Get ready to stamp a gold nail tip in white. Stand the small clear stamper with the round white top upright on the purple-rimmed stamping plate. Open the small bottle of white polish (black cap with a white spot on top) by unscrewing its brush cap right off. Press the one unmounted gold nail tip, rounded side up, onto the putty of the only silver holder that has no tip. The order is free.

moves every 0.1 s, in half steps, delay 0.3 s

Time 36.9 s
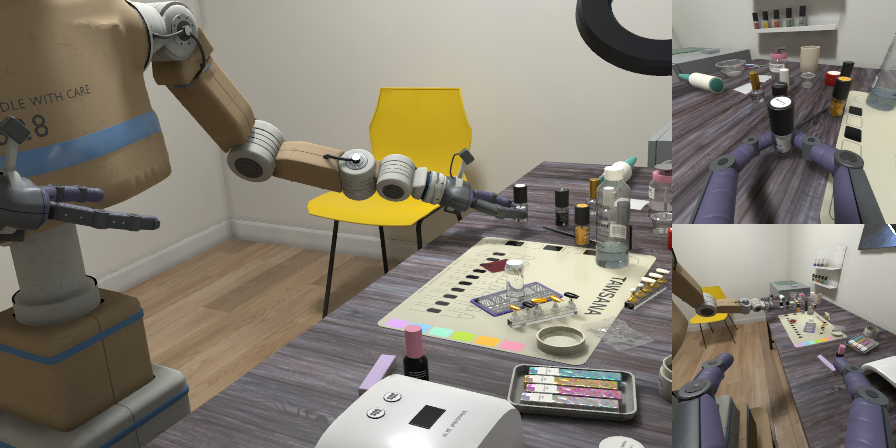C518 R433559462570530565566508425112t500435647i500564647e332552403 L573613597594534495495500400017t500516645i500483646e453579614

R540486502544478504500t500506500i500488500 L445480409499518498500e478512496
R537486511543474507500t500507500i500488500 L445484409499520498500
R535486522541468514500t500508500i500488500 L444484407500520500500
R532486534527462523500t500508500i500488500 L444484407500518500500
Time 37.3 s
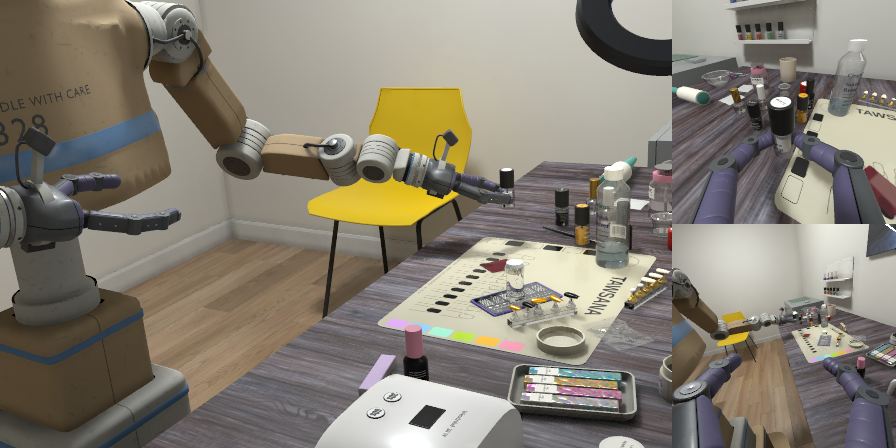C518 R441556461560510579574529440089t500444646i500550647e345560406 L562602581593535486485500401017t500516645i500483646e446579618

R535486541513460530500t500508500i500488500 L445482404499520498500e489512481
R540492541491466530500t500508500i500495500 L447484408499520498500e492510481
R545502535474472525500t500508500i500495500 L444486410502520499500e491512477
R549512522460484515500t500511500 L440486412502520499500e490516471
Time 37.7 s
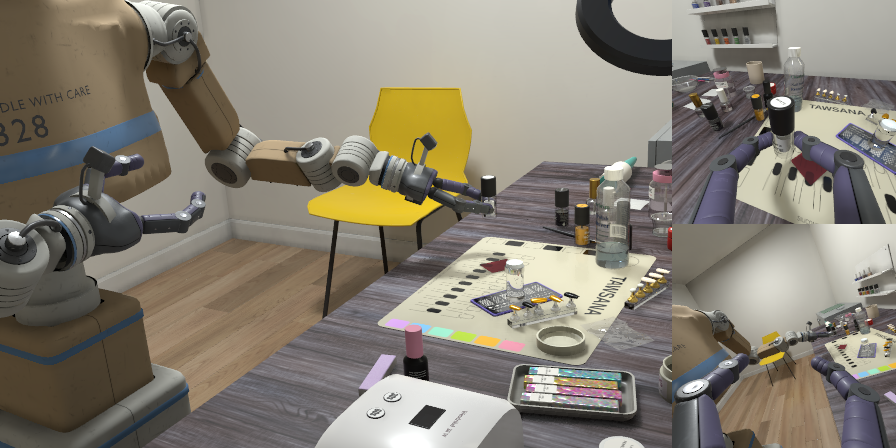C518 R447553466541495591580549466068t500453646i500538647e361561408 L552600563590535474473500404017t500516645i500483646e442582615

R551518511452492504500t500503500i500495499 L437486410503520498500e488516467
R546526503448496494500t500513498i500478494 L434486410504520495500e486516466
R540528499445496487500t500503500i500496500 L433490412505520494500
R534530496444494482500t500515497i500483495 L431492416508520494500
